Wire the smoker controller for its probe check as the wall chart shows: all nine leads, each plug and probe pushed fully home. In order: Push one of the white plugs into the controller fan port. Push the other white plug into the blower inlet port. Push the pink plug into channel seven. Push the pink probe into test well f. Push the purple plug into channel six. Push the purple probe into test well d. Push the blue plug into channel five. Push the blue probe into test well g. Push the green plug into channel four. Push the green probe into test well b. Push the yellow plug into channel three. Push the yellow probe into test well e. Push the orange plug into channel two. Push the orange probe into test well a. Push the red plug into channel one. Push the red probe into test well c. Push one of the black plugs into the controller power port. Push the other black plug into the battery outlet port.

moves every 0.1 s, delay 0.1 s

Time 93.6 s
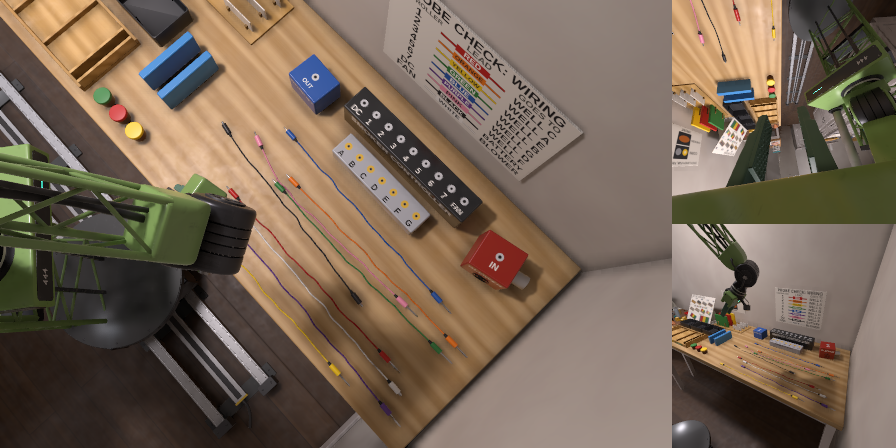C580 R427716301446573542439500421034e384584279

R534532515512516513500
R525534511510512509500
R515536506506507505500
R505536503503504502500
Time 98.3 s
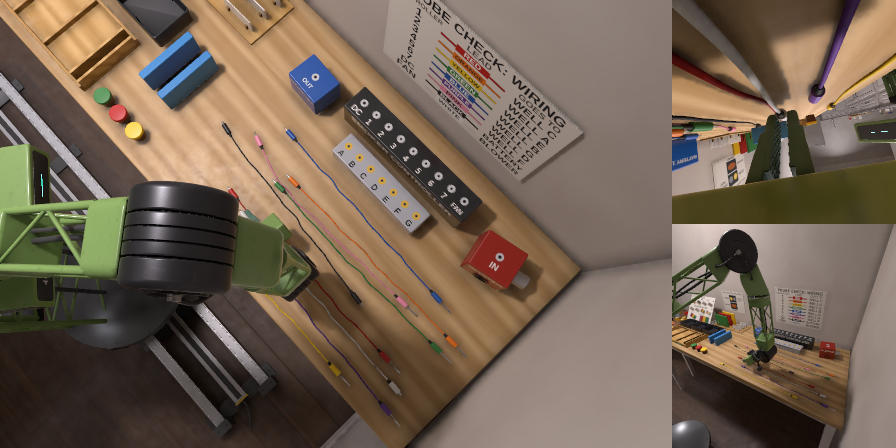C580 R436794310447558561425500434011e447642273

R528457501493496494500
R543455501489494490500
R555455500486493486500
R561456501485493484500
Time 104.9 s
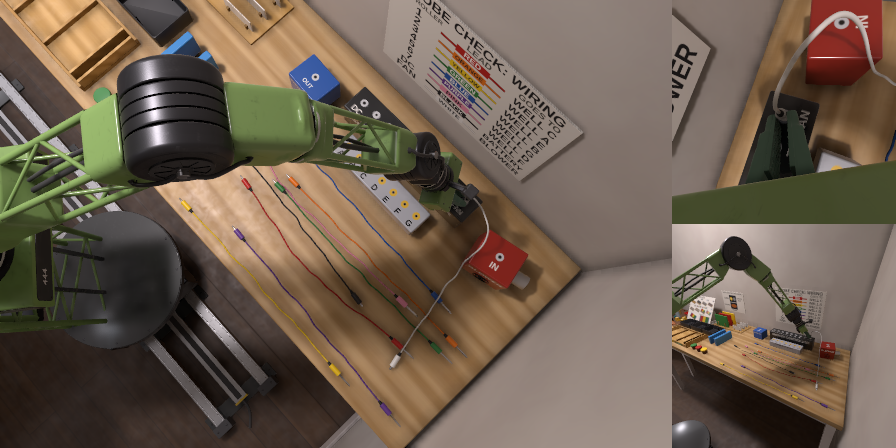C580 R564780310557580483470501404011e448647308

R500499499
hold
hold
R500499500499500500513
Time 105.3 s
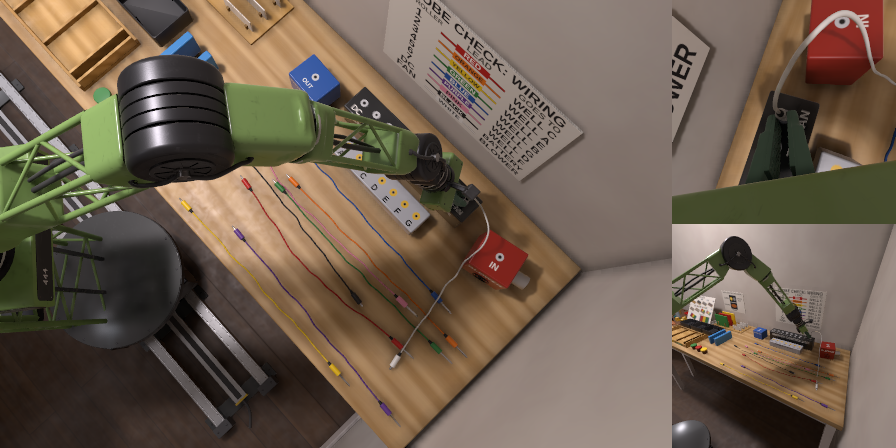C580 R564780310557581483470501404011e448647308

hold
R499499500
hold
hold
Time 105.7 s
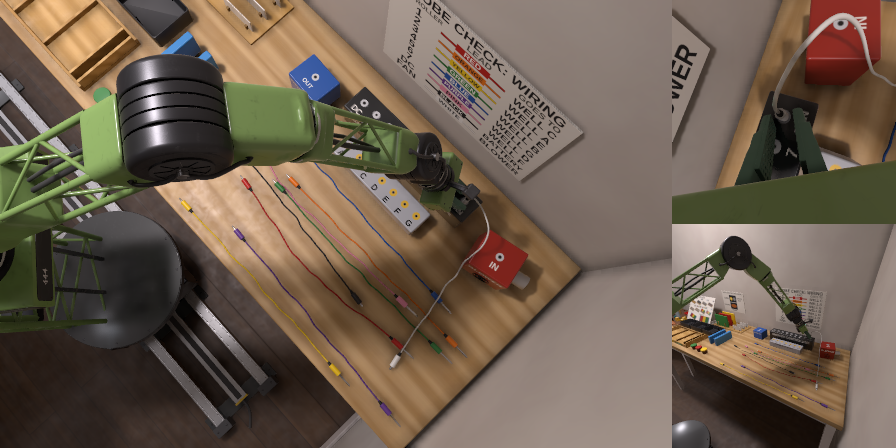C580 R564780310557580482470500404024e448647308

R499497500
R496492501
R489482503
R484473505
R481466506
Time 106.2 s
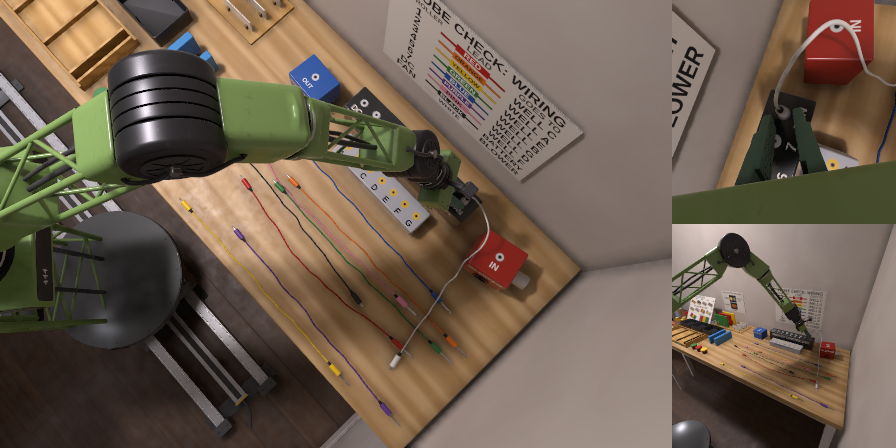C580 R561775311557580482470500404024e444640308

R480467505
R483473503501499501500
R487481499501498503510
R491489493501497505500
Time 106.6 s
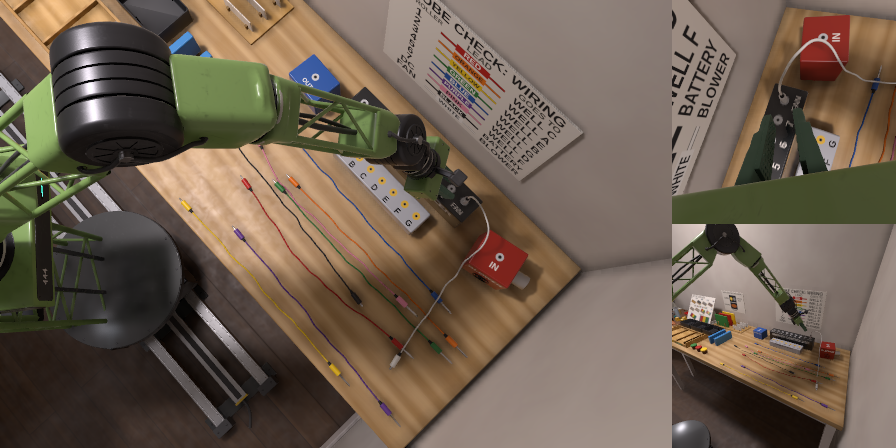C580 R553761313556581484472500404024e436629308

R493495489501495506500
R494498487502494507500
R495500486502495507500
R496500486501494507500
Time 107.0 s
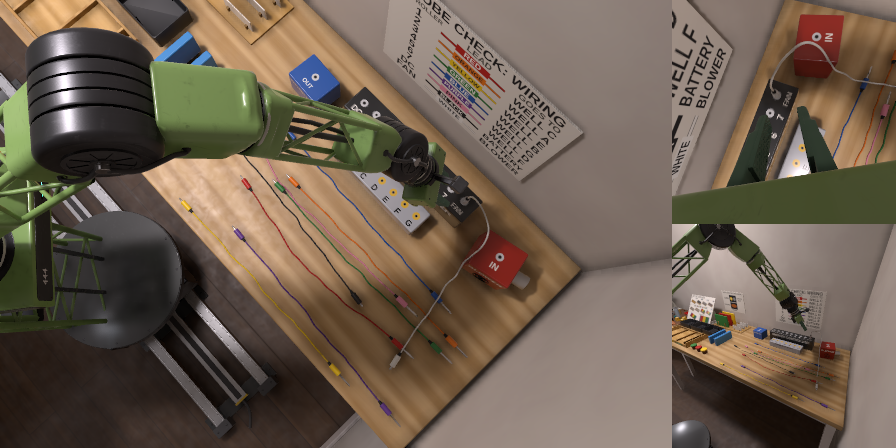C580 R550759308550586489478500402034e435626302

R496500485501493508500
R495500483501493509500
R494501481501492511500
R492501476501490514500
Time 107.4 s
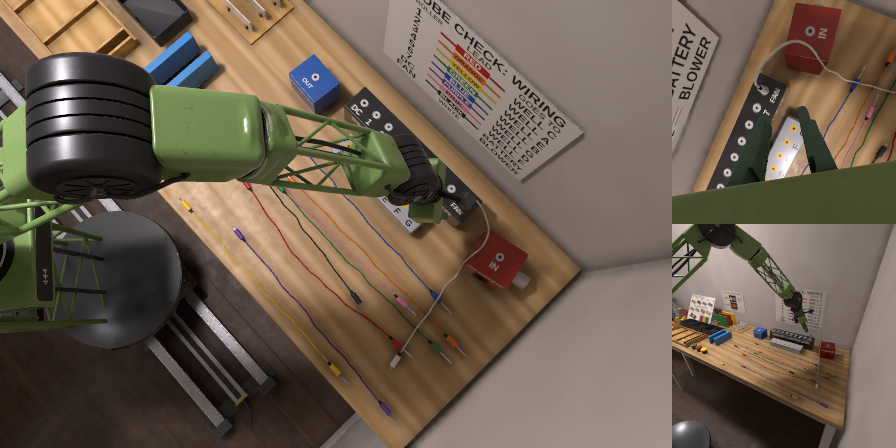C580 R548759301540592495488499401034e436627295

R491501470501487516500
R488501461500484520500
R485501453498481525500
R484502449496479527500
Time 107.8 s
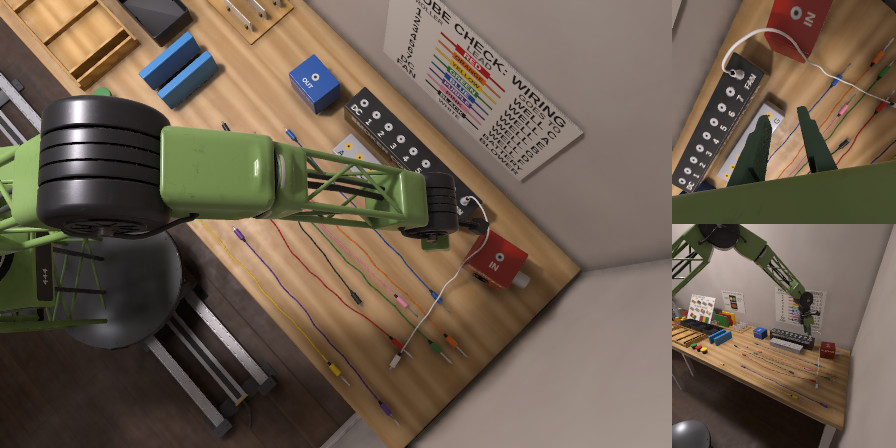C580 R543759287514599501509500400034e440632283

R483501446493478527500
R483501444490477528500
R482502441487477528500
R482507439484477527500
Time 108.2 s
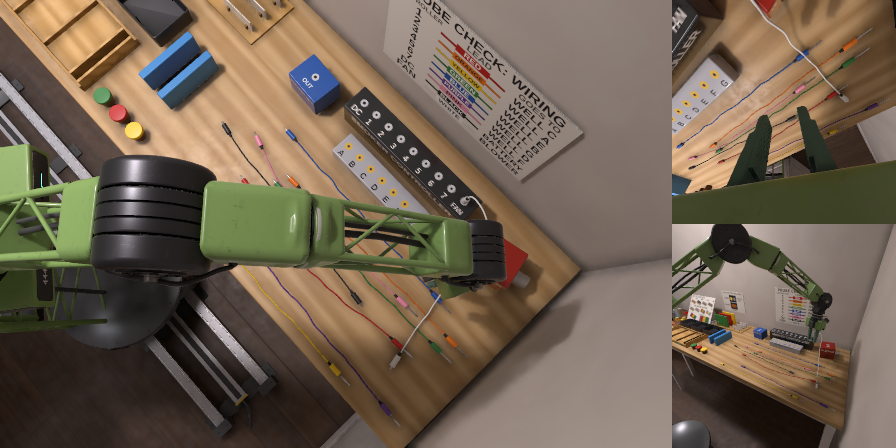C580 R536759263476596489542500409034e450647275

R482513438482476526500
R484523440479476524500
R486532443478478521500
R488536453481481516500
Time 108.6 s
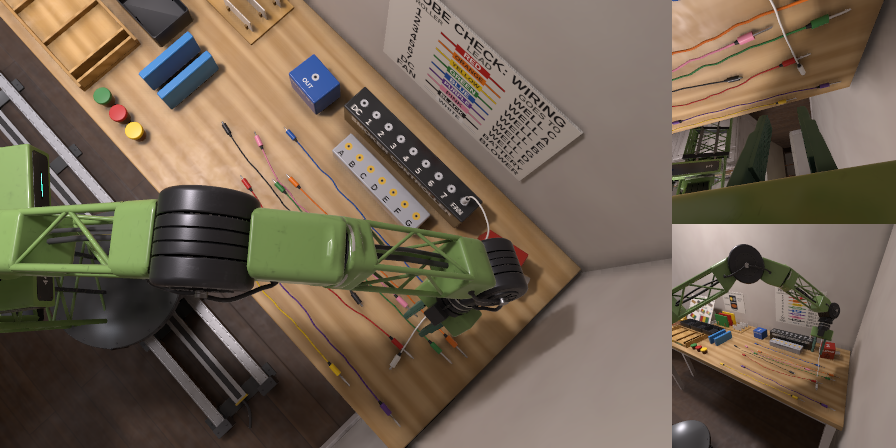C580 R528767238454576454570500429034e459663273

R492537465484485512500
R496534480489491507500
R500532491
R500525497498498500500
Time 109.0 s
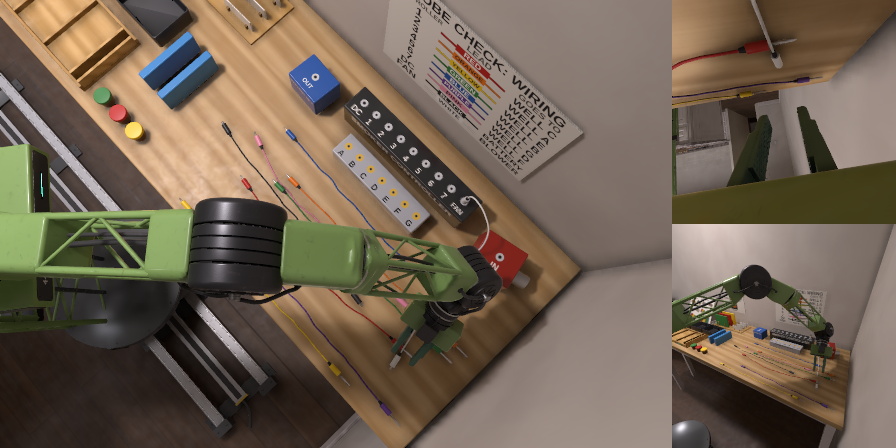C580 R525782225453558434581501442034e464676273

R500518499
R500511501
R500505500
R500501500
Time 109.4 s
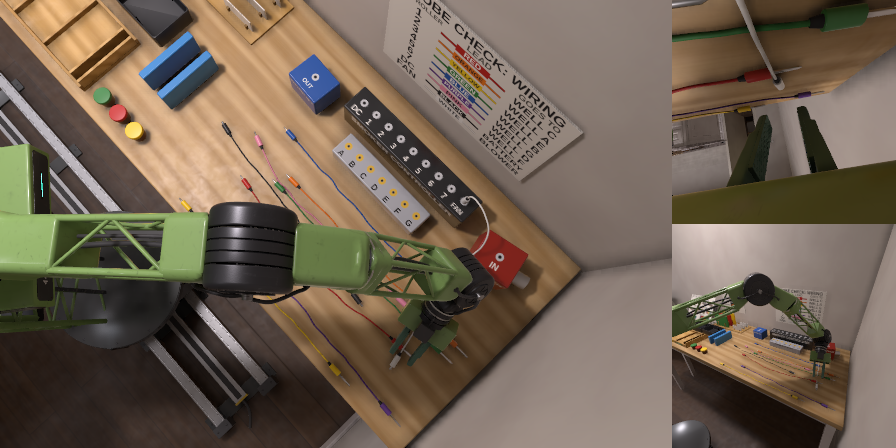C580 R525789225453558433582500443034e465679273

hold
hold
R500500500
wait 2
R499503498500500500488
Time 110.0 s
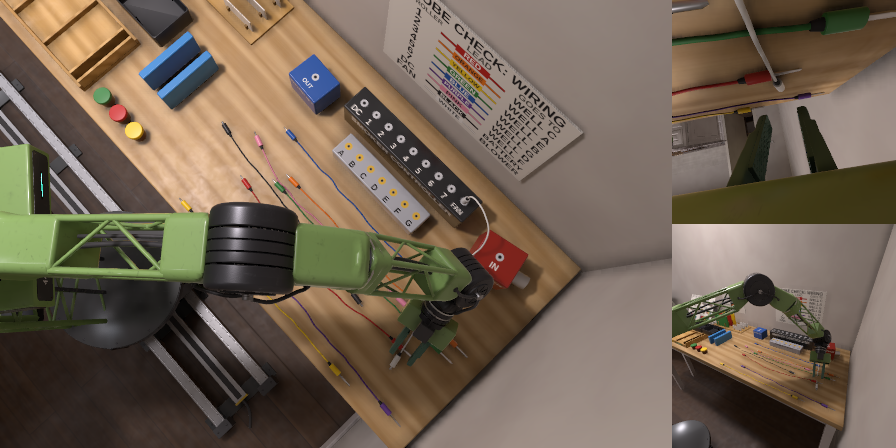C580 R525789224454558433582500443034e465679273

R498506496
R496512493
R494518490
R495521491499499501500
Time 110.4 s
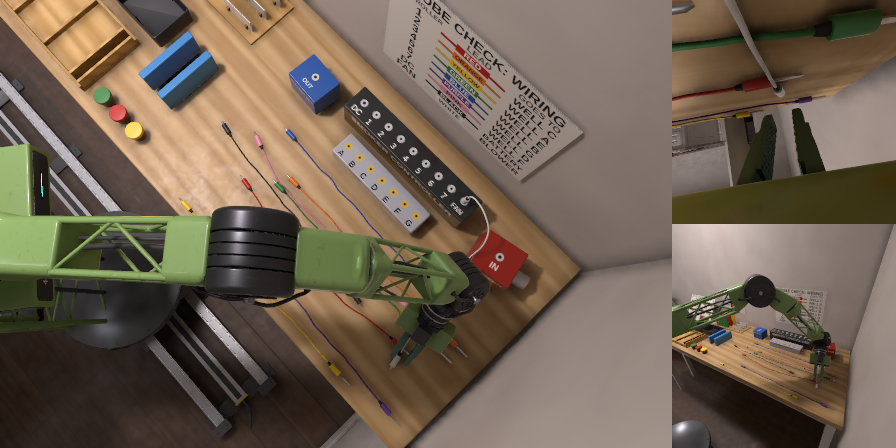C580 R523794222454558433582500443022e466681271

R497519495
R499515498500500500500
R500510499
R500507499
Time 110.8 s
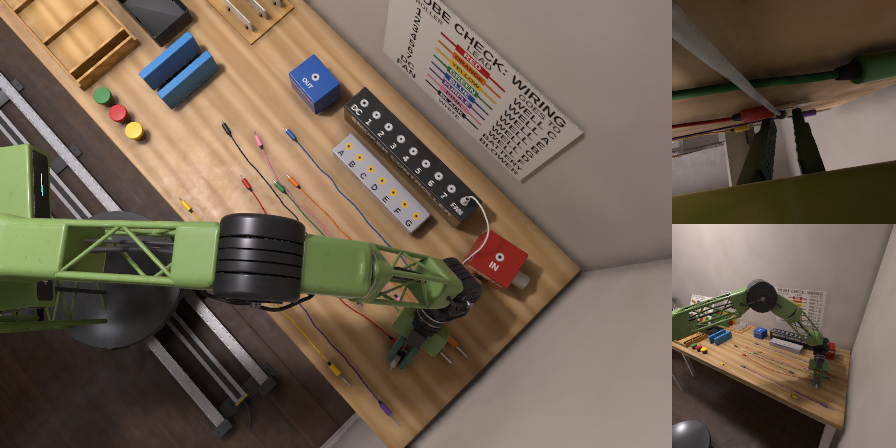C580 R522801220454557432582500443022e467686270

R500504500500500500478
R499503499
hold
hold
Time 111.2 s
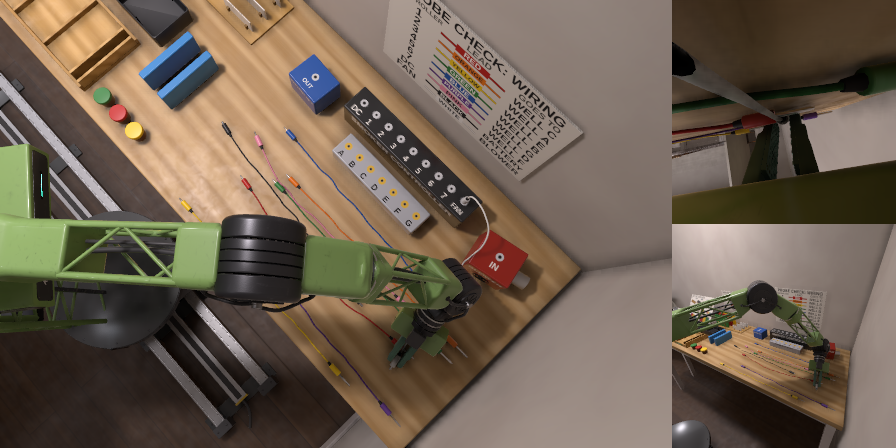C580 R522801220453557432582500443012e467687270

hold
hold
hold
R500499499
R500494499
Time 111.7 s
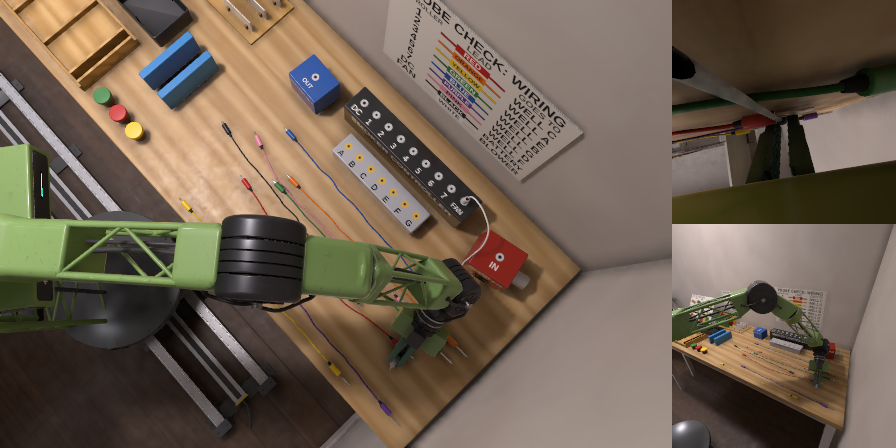C580 R522801220453557432582500443011e467686270

R501481500
R503468504501500499500
R508460514504500497500
R514457525507500496500
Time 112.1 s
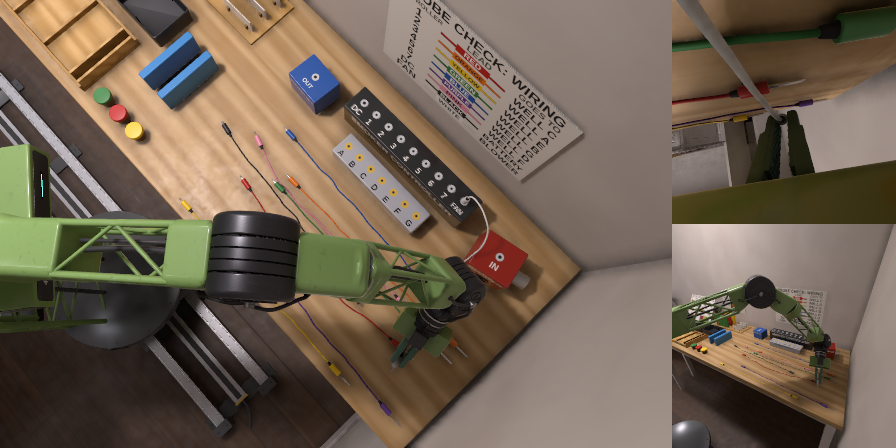C580 R524789222455560434582500443011e464677271

R523456539511500493500
R530457551514500491500
R533458558515499490500
R535463560516499489500
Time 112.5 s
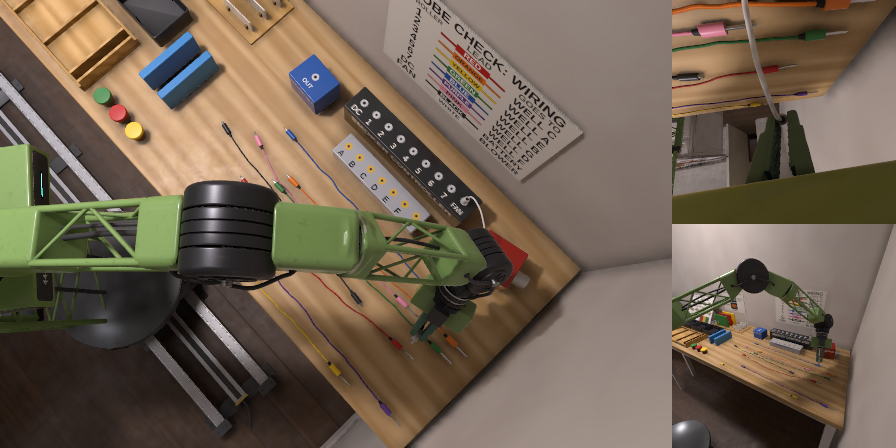C580 R536771243464576446583500444011e459664280

R536474561517500489500
R536485560518500489500
R536496560517500489500
R535499558517500489500
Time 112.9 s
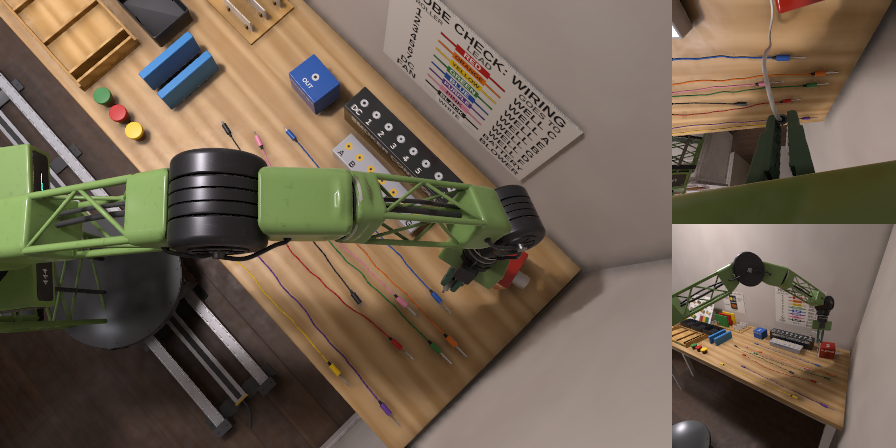C580 R551762269477591466583500444011e458662287

R534502553518499488500
R532502545518499488500
R529501536517500488500
R528502527517500489500
